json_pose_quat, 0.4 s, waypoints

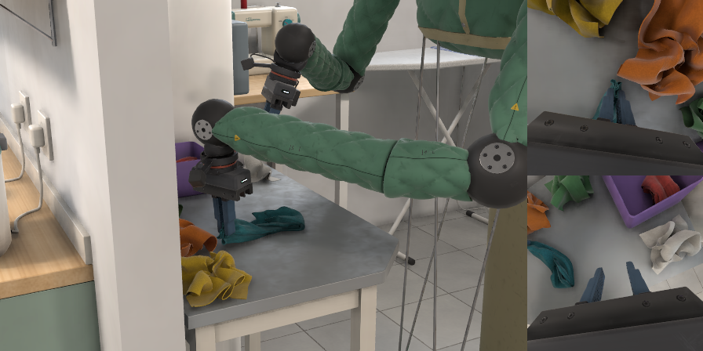R 481 -238 152, 33 -8 -94, -25 -97 0, 40. L 674 -3 39, -8 -4 -100, 44 -90 0, 7. Base. Camera 1179 1256 560, -40 -87 -30, -90 43 -2
{"right": {"position": [0.481, -0.238, 0.152], "rotation": [0.020, 0.976, -0.126, 0.174], "gripper": 0.040}, "left": {"position": [0.674, -0.003, 0.039], "rotation": [0.010, 0.974, 0.224, -0.043], "gripper": 0.007}, "base": [0.000, 0.000, 0.000]}

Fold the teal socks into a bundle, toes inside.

{"right": {"position": [0.459, -0.253, 0.139], "rotation": [0.020, 0.976, -0.126, 0.178]}, "left": {"position": [0.645, -0.012, 0.071], "rotation": [-0.008, 0.981, 0.188, 0.052], "gripper": 0.008}}
